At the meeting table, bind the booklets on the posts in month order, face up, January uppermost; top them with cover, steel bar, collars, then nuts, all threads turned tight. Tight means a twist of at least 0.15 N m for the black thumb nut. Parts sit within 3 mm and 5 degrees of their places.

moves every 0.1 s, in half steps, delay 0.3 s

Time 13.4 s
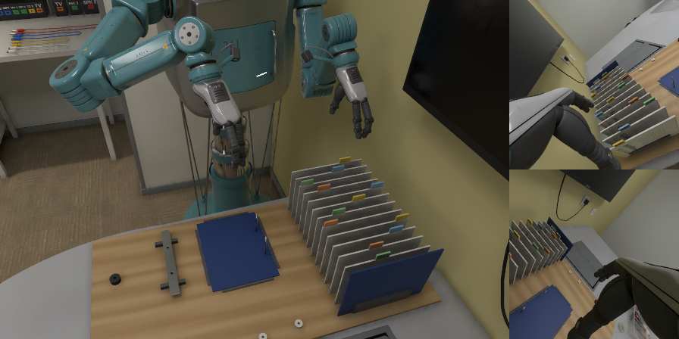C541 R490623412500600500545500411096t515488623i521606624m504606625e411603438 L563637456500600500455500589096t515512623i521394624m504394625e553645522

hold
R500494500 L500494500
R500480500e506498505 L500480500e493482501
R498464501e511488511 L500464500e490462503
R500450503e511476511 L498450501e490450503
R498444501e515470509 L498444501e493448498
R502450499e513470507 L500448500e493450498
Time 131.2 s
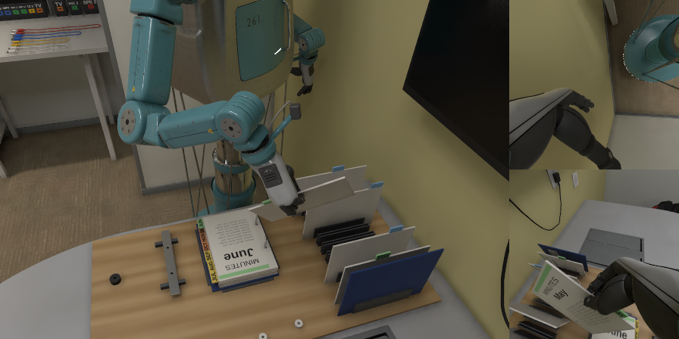C541 R524640391544574551516549415000t515539624i521552625m504554625e444621428 L540676581447559561435426515096t515512623i521394624m504394625e513611615

R429568512547530486500
R430568521547532486500
R431566525547532486500
R432564530546532485500
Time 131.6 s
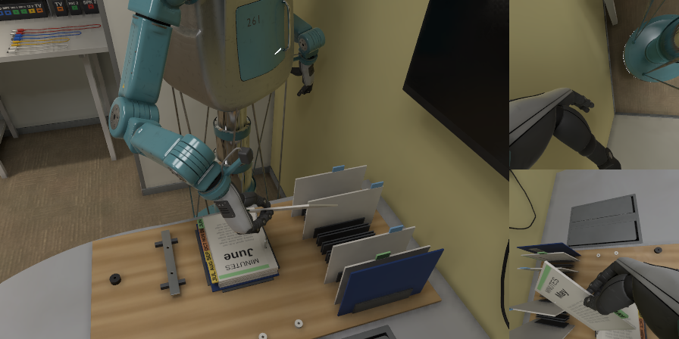C541 R509650391564547561506575434000t515538624i521552625m504554625e435624437 L540676581447559561435426515096t515512623i521394624m504394625e513611615

R434562536546532485500
R438558540545532486500
R442552540541530488500
R453542534535526490500
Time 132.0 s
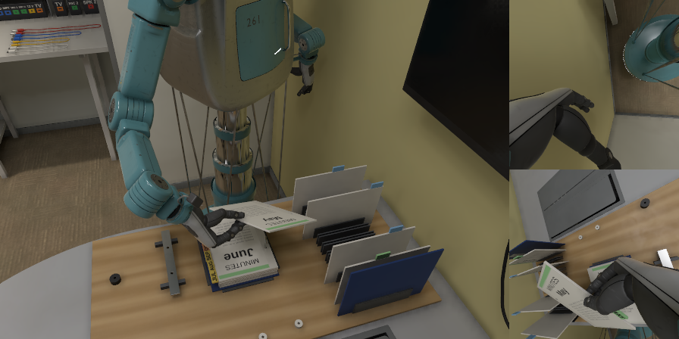C541 R495663395581519555504593463000t515538624i521552625m504554625e431627448 L540676581447559561435426515096t515512623i521394624m504394625e513611615

R464536528527522492500
R476528524519516495500
R483524518513512497500
R490518510509506498500
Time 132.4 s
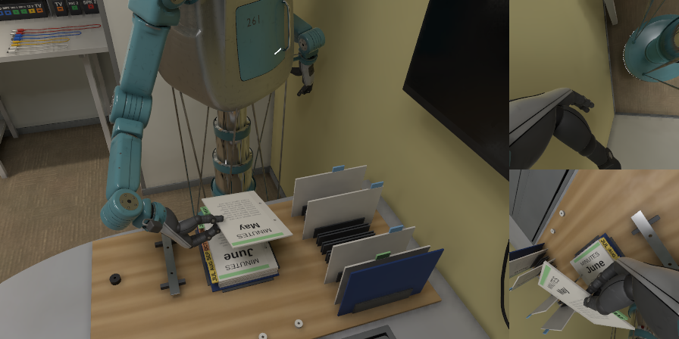C541 R483673403593496538508599491000t514538624i521552625m504554625e428628457 L540676581447559561435426515096t515512623i521394624m504394625e513611615

R494516505504502499500
R498512501502500499500t502517493i499491496
R500510500
hold
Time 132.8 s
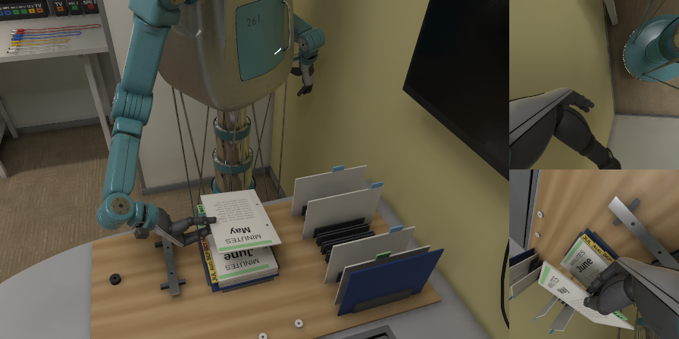C541 R479678406595490528510600500000t514538624i521552625m504554625e428629460 L540676581447559561435426515096t515512623i521394624m504394625e513611615

hold
hold
hold
hold
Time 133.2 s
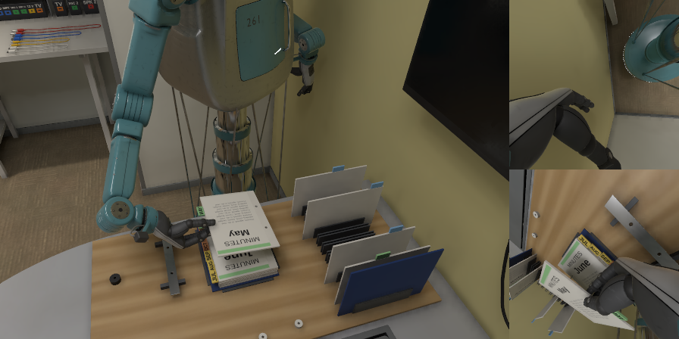C541 R479680406595489528511599502000t514538624i520552625m504554625e429629459 L540676581447559561435426515096t515512623i521394624m504394625e513611615

hold
hold
R500512497510498500500
R499524496517496502500
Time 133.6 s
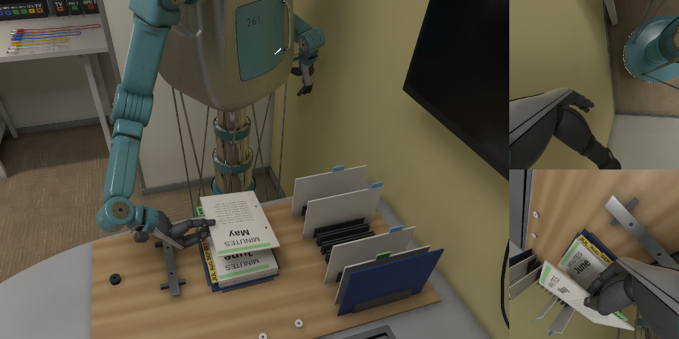C541 R479680406595490528510599502000t514538624i520552625m504554625e429629459 L540676581447559561435426515096t515512623i521394624m504394625e513611615

R499526496514496502500
R500524497
R500520500500500500500
R501516502
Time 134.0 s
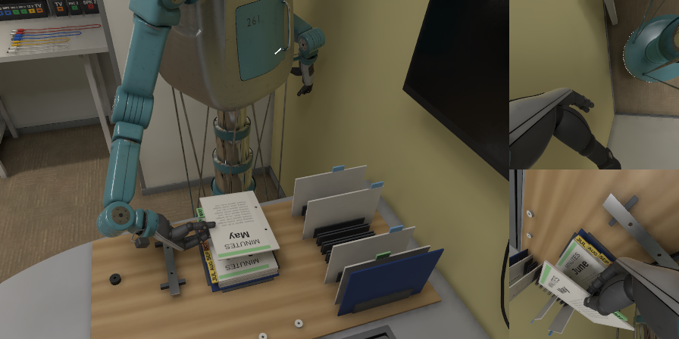C541 R479683406595488528510599508000t514538624i520552625m504554625e430629455 L540676581447559561435426515096t515512623i521394624m504394625e513611615

R501510502500504503500
R500504500498508504500
R498500501498510504500
R498498501499508506500
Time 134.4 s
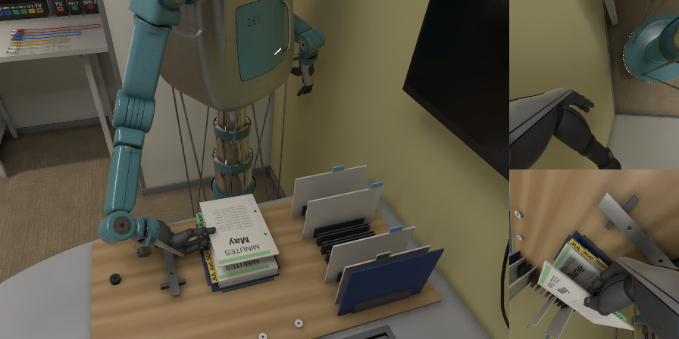C541 R479687406595488529510599510000t514538624i520552625m504554625e432628451 L540676581447559561435426515096t515512623i521394624m504394625e513611615

R500498503499504506500
R500500500498500504500
R502502499498496504500
R502502499499494506500
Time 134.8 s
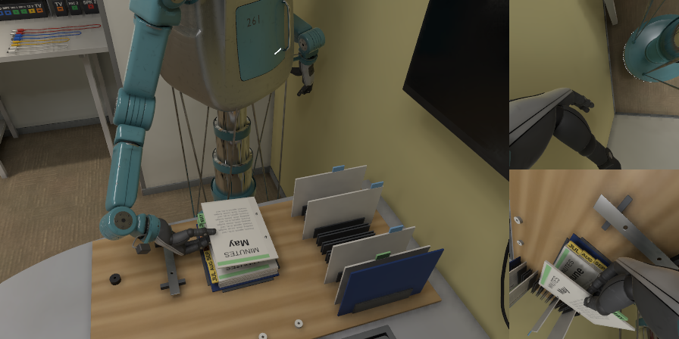C541 R479688406597492524507599509000t514538624i520552625m504554625e431629455 L540676581447559561435426515096t515512623i521394624m504394625e513611615

hold
R500502500
hold
R500500500
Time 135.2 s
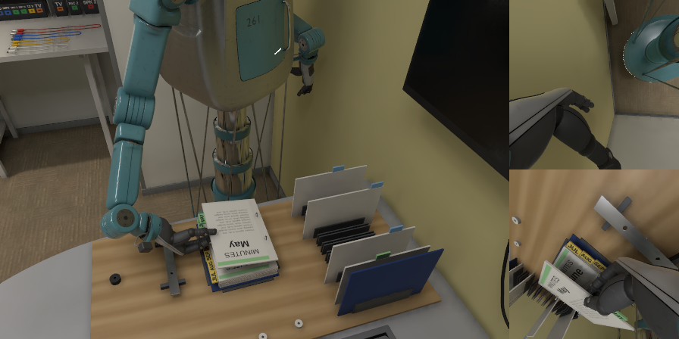C541 R479688406597495525503600508000t514538624i520552625m504554625e430629456 L540676581447559561435426515096t515512623i521394624m504394625e513611615

R500500500498500501500
R500502500496500511500
R501504502494500522500
R501504502492500529500
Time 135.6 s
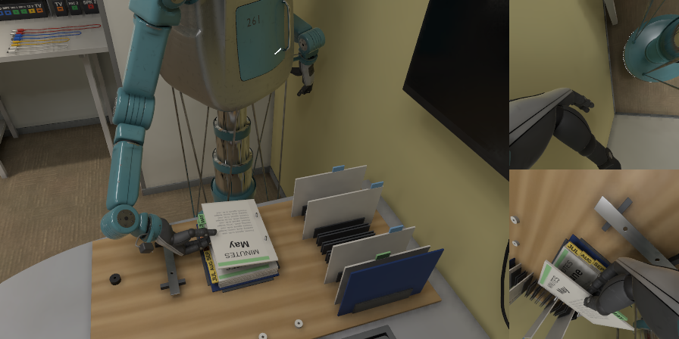C541 R479688406596496526502600508000t514538624i520552625m504554625e430629455 L540676581447559561435426515096t515512623i521394624m504394625e513611615

R502504499490500533500
R503504500488500534500
R503502500490500533500
R503498500494500528500
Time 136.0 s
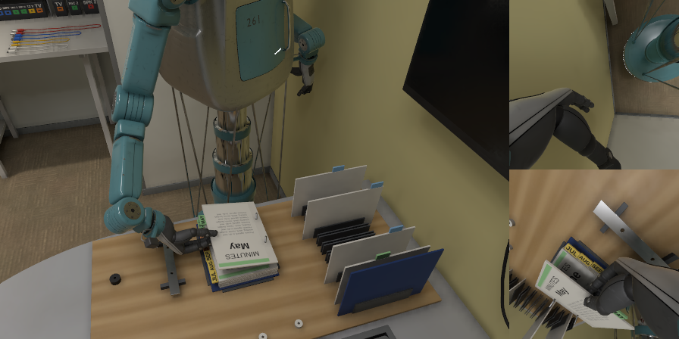C541 R479689406596510526488599504000t514539624i520552625m504554625e429629459 L540676581447559561435426515096t515512623i521394624m504394625e513611615

R503498500493500521500t501512496i500493497m500496498
R500498500496500511500t500504499i500498499m500499499
R500500500t500499500i499500500m500501500
Rt500498500i500501500
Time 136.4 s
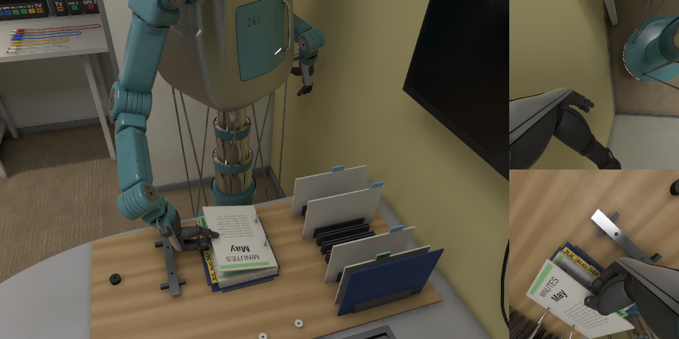C541 R479691406591534525466594497000t514539624i520552625m504554625e427629463 L540676581447559561435426515096t515512623i521394624m504394625e513611615

Rt500498500i500501500m500501500
Rt500498500i500502500m500502500
Rt500497500i500503500m500504500
Rt500498500
hold
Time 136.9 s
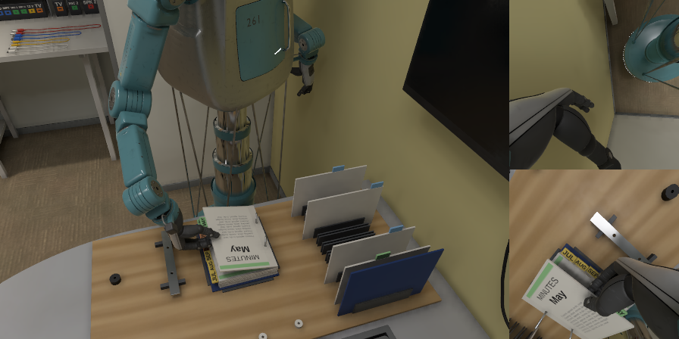C541 R479691406589539524461592495003t514537624i521555626m504556625e426629464 L540676581447559561435426515096t515512623i521394624m504394625e513611615

hold
Ri500500499
Rm500499500
hold
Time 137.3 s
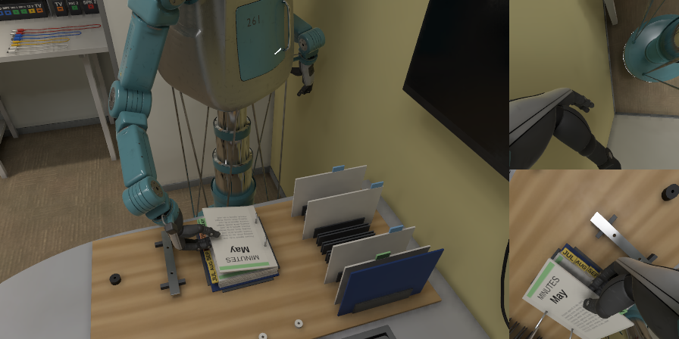C541 R479691406589539524461592495009t514535624i521558626m504560625e426629464 L540676581447559561435426515096t515512623i521394624m504394625e513611615

hold
R493500498496500511500
R486500495493500521500
R477500493494500525500
R473498491494500522500t501501501
R487486483489492519500t501503499i500499499m501498499
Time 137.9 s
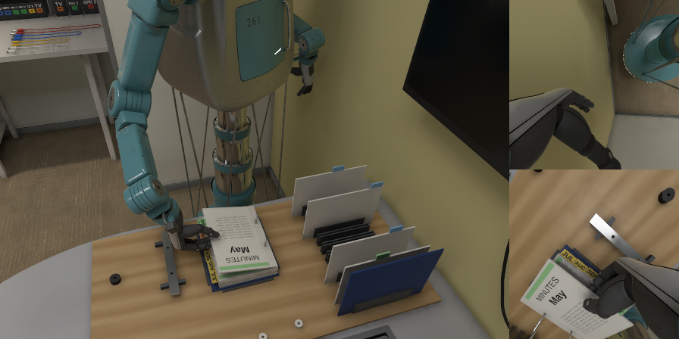C541 R479691405588541524459591494009t514535624i521558625m504559626e426629464 L540676581447559561435426515096t515512623i521394624m504394625e513611615

R510474474482484516500t502509497i500495498m501496498
R550458464475472520500t501500500i501500501m500499500
R585446462472466522500m500501501
R600436463470464523500
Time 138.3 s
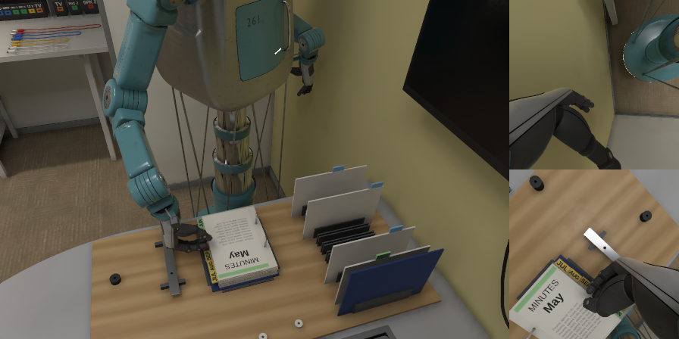C541 R475690402578558522444582486006t515537624i521557624m504558625e424627463 L540676581447559561435426515096t515512623i521394624m504394625e513611615

R603432466472464522500i500501500
R603432466470464520500
R602434465469464522500
R600438466466464521500
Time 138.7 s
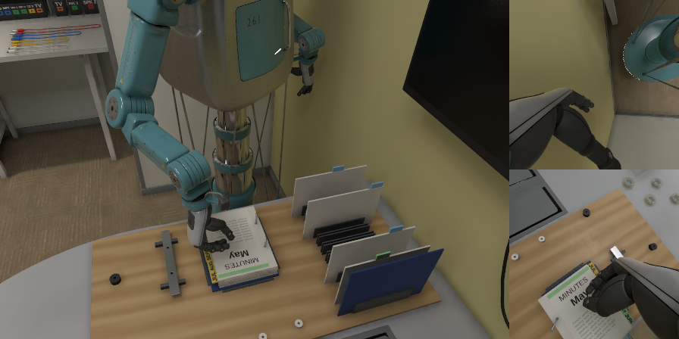C541 R491679395562574526439566456007t515536624i521558626m504558625e429628453 L541676581447559561435426515096t515512623i521394624m504394625e513611615

R598444467465464520500
R598452470465464520500
R597458468462464519500
R598464470459462519500
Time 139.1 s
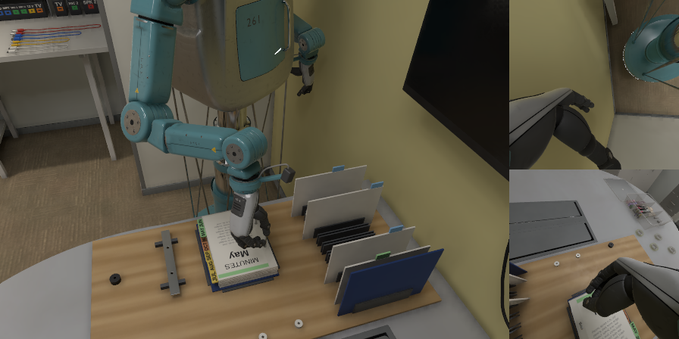C541 R509667388545587521444546431007t515536624i521558625m504558625e443626438 L540676581447559561435426515096t515512623i521394624m504394625e513611615

R599472471459462519500
R600480476461460518500
R600488479461460518500
R603494486459460516500e564476491
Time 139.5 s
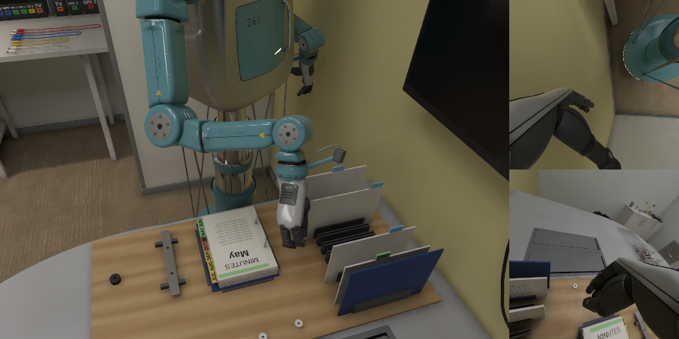C541 R532658380525597503465512407007t515536624i521558625m504558625e459622429 L540676581447559561435426515096t515512623i521394624m504394625e513611615

R605500495459460516500
R606506504464460515500
R605510515468462514500
R593512522476468511500
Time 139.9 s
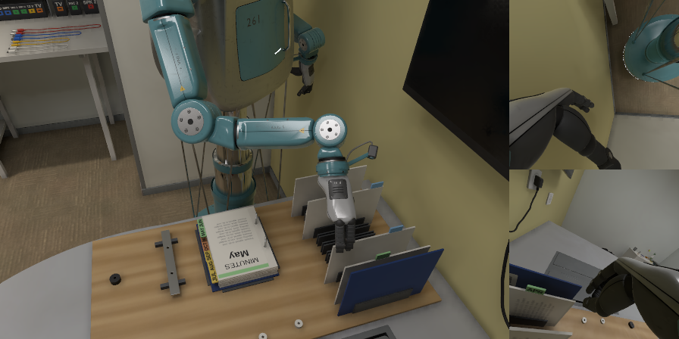C541 R553655375514597480493480402007t515536624i521558625m504558626e474617426 L540676581447559561435426515096t515512623i521394624m504394625e513611615

R575516525482474509500
R547526519491484505500
R524534512497492502500
R509536505
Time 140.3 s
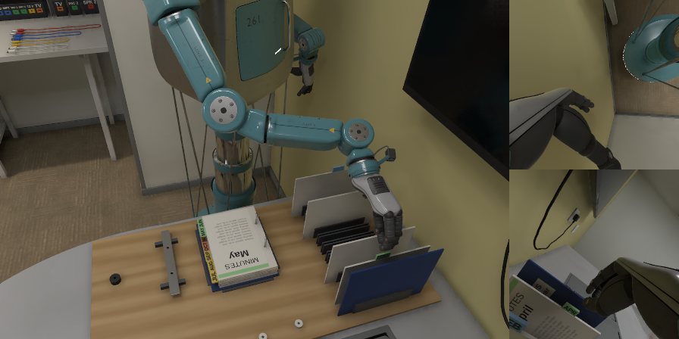C541 R573656377511592462520461410007t515536624i521558625m504558626e489613429 L541676581447559561435426515096t515512623i521394624m504394625e513611615

R504530502
R501518502
R498508501
hold
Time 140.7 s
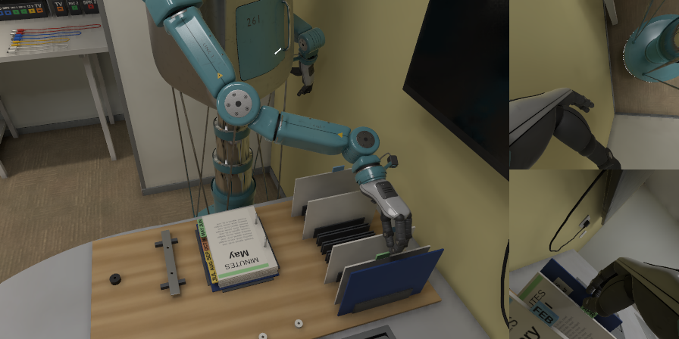C541 R578662379511591460526458413007t515536624i521558625m504558626e496611433 L540676581447559561435426515096t515512623i521394624m504394625e513611614

hold
hold
R500512500
R498526501
R498532501
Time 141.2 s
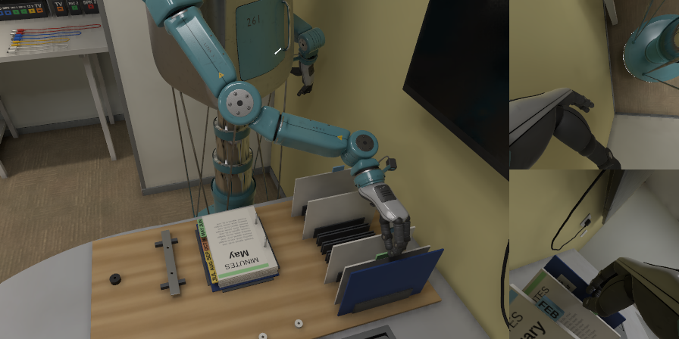C541 R578665380512591460526459413007t515536624i521558625m504558626e496611434 L540676581447559561435426515096t515512623i521394624m504394625e513611615

R498532501
R500528500
R500524500t500502500i500498500m500497500
R500514497t500504500i500496500m500495500
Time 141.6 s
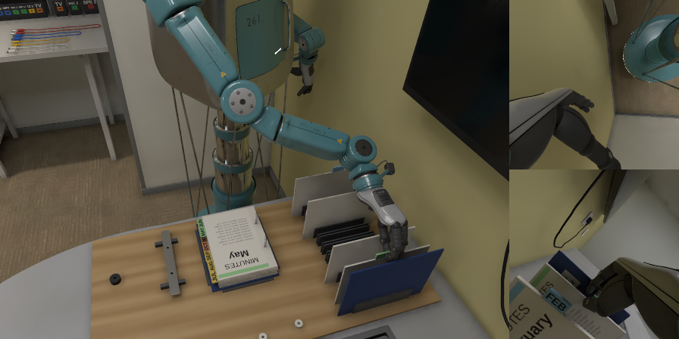C541 R578668380512591460526459413007t515536624i521558625m504558626e498611436 L540676581447559561435426515096t515512623i521394624m504394625e513611615

Rt500504500i500495500m500494500
R500500497t500504500i500495500m500500499
R500498497t500502499i500499499m500498499
R499488498t501508497i499496498m500496498
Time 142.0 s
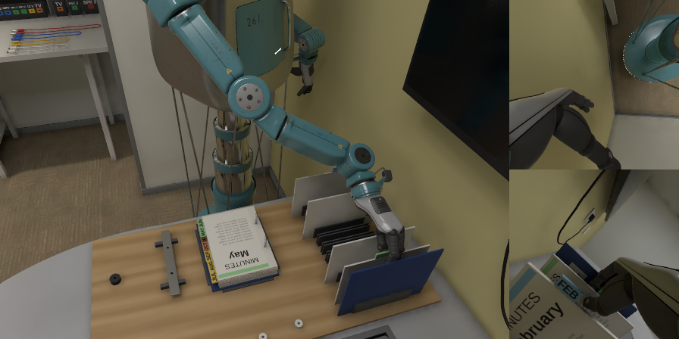C541 R578674380512591460526459413006t515537624i521558625m504557626e501610438 L540676581447559561435426515096t515512623i521394624m504394625e513611615

R500476500503500500500t501514494i499492496m500494497
R500470497515500503500t501516494i499491496m500494497
R502470493529500508500
R501474492536500510500t501514495
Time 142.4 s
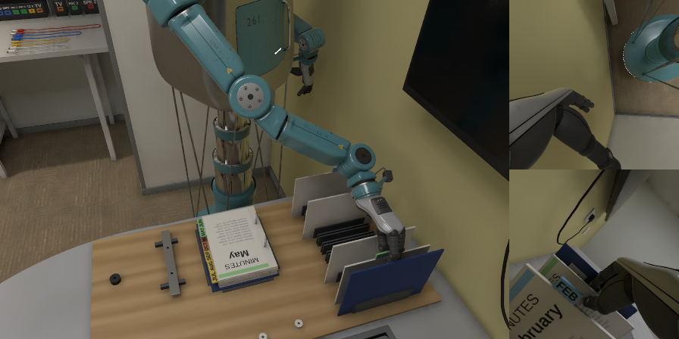C541 R578673379512591460526459413002t515538624i521555625m504555626e501610438 L541676581447559561435426515096t515512623i521394624m504394625e513611615

R504480492537500512500
R502488493537500512500
R504490495536500510500
R502494499523500507500
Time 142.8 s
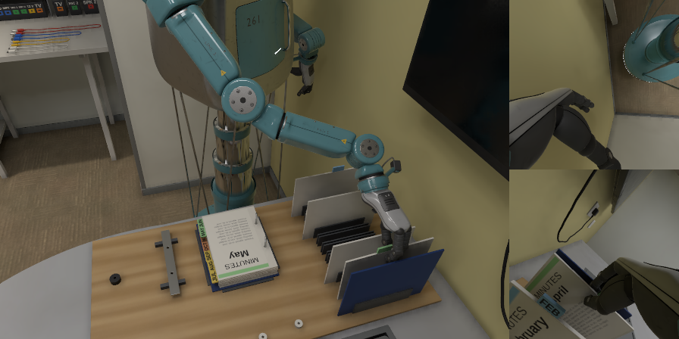C541 R578667379507597477527476407000t515540624i521554624m504554625e499608433 L540676581447559561435426515096t515512623i521394624m504394625e513611615

hold
hold
hold
R495476494506500498500
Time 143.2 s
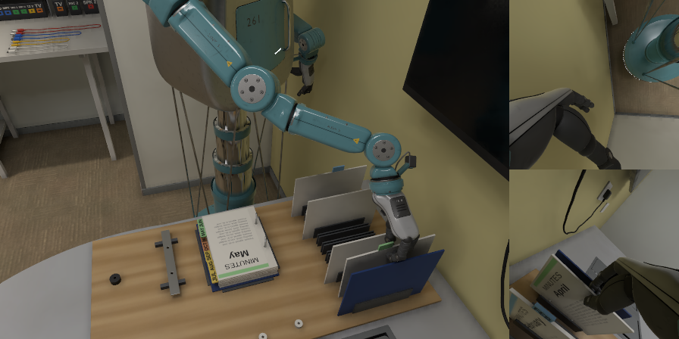C541 R578666379500600499528499404000t515539624i521553624m504554625e505600431 L540676581447559561435426515096t515512623i521394624m504394625e513611614

R486448485513500497500
R467424467519500495500e452498448
R449412454525500490500
R432408444529502488500
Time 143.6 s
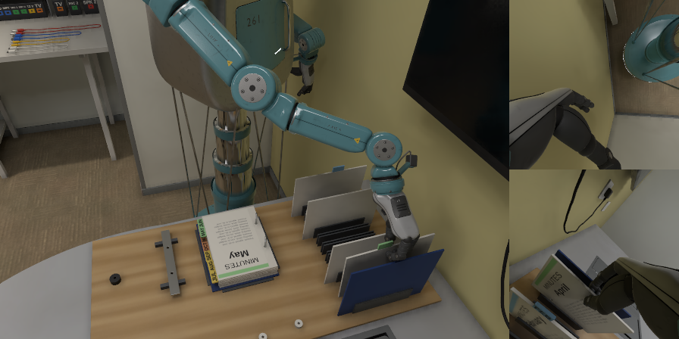C541 R578664379500600502528502404000t515539624i521553624m504554625e504600430 L541676581447559561435426515096t515512623i521394624m504394625e513611614

R422412442531504484500
R410422443531510481500
R401434447531518478500
R395458462536524477500
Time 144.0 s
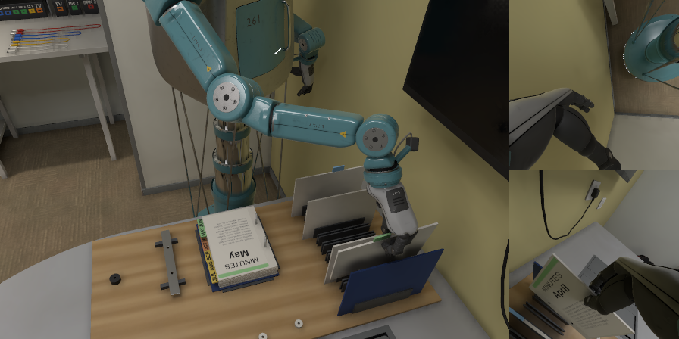C541 R570649372505599516528514405000t515539624i521553624m504553625e493600418 L540676581447559561435426515096t515512623i521394624m504394625e513611615

R391484480540530479500
R396514502543532480500
R402534520544534481500
R409552533545532483500
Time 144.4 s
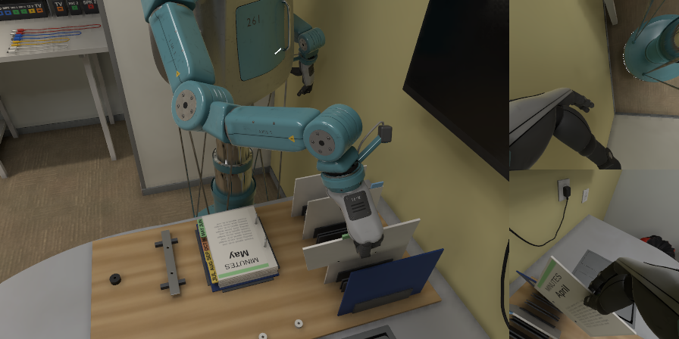C541 R549633361524589538521534408000t515539624i521553624m504553625e477600410 L540676581447559561435426515096t515512623i521394624m504394625e513611615

R412560540545530486500
R418564548546530485500
R420566554545530483500e432546555
R423568557545528483500
